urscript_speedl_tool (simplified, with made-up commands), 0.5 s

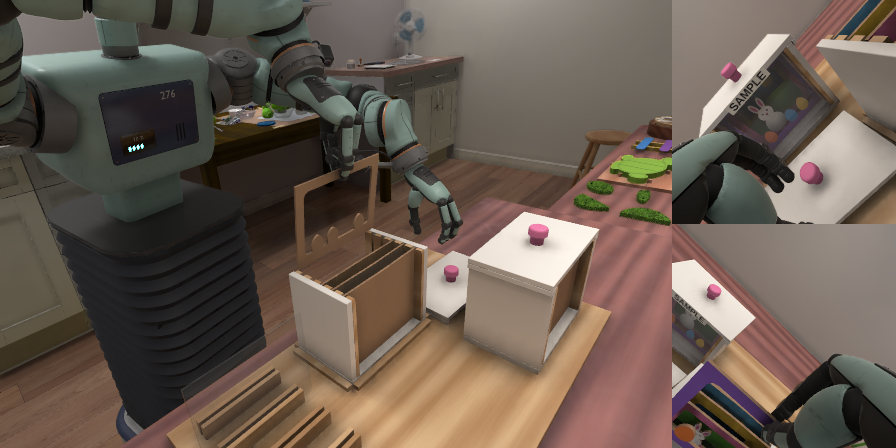R -6 161 496, -2 100 4, 64 4 -77, 0, tips 12 34 105, 14 46 106, 5 37 58. L 140 330 632, 0 100 0, -72 0 69, 38, tips 13 -14 104, 18 -64 105, 4 -65 105. Base. Camera 1207, -3 43 90, 100 7 0

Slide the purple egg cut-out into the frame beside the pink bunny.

right: speedl(in_tool([0.000, 0.001, 0.001, 0.06, -0.01, 0.00]), a=5)
right: rq_move(255)
right: set_thumb([0.000, 0.000, 0.000])
right: set_index([0.000, 0.000, 0.000])
right: set_middle([0.000, 0.000, 0.000])
left: speedl(in_tool([0.000, 0.000, 0.000, 0.00, 0.00, 0.00]), a=5)
left: rq_move(135)
left: set_thumb([0.000, 0.000, 0.000])
left: set_index([0.000, 0.000, 0.000])
left: set_middle([0.000, 0.000, 0.000])
set_base([0.000, 0.000, 0.000])
